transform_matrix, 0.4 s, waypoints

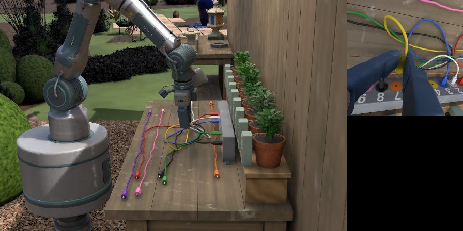R 471 -124 94, 5 20 -98, 20 96 21, 12. Base. Camera 425 -1588 610, 0 95 -31, 100 -1 -3
matrix: -0.978 0.202 0.047 0.471 0.207 0.957 0.201 -0.124 -0.004 0.206 -0.978 0.094; gripper: 0.012
base: 0.000 0.000 0.000

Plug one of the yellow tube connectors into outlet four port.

matrix: -0.997 0.074 0.019 0.497 0.076 0.973 0.216 -0.031 -0.002 0.217 -0.976 0.077; gripper: 0.000
